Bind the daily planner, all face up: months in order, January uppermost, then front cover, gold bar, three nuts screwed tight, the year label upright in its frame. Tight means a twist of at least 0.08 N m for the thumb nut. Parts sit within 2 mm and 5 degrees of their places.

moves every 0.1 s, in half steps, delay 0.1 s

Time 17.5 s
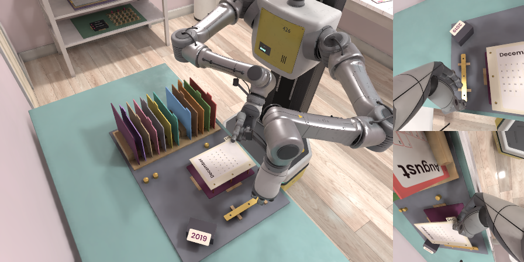C548 R529697414458512410498599514000t518545633i518557635m507548568r489546560e486659502 L547690367524583550534444576032t515473634i525425635m507425635r489456571e626653391

R501500502506500505500t503539477
R501500502507500507500t502539477
R501500502509500506500t502539477
R501500502510502507500t502538477
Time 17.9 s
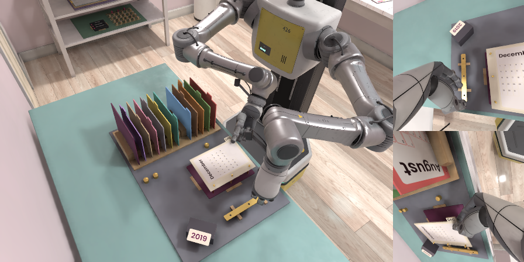C548 R529698414458515411495598519000t518545633i518557635m507548568r489546560e487658501 L547690367524583550534444576032t515473634i525425635m507425635r489456571e626653391

R500500500509502506500t502538477
R503500500505500504500t502538477
Rt502538478
Rt502538478
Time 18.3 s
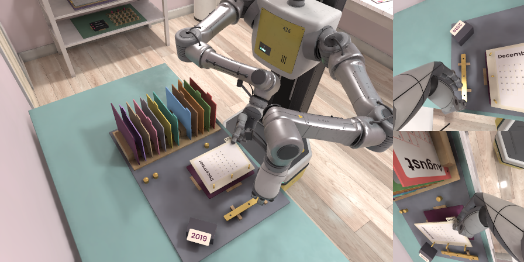C548 R529698414457519412491596525000t518545633i518557635m507548568r489546560e490656499 L547690367524583550534444576032t515473634i525425635m507425635r489456571e626653391

R500498503500500500500t502538478
Rt502538478
Rt502538478
Rt502538478
Rt500521491i505475488
Rt500500499i500499500
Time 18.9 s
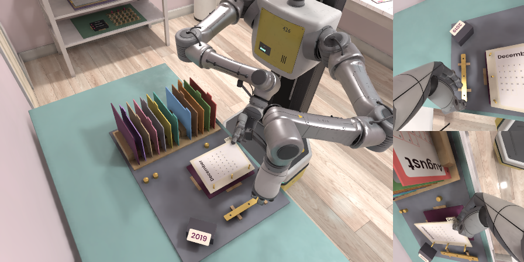C548 R529699414457519412491596526000t518545633i518557635m507548568r489546560e490656499 L547690367524583550534444576032t515473634i525425635m507425635r489456571e626653391

Rt500500499i500501500
Ri500501500
Rt500501500i500501500
hold
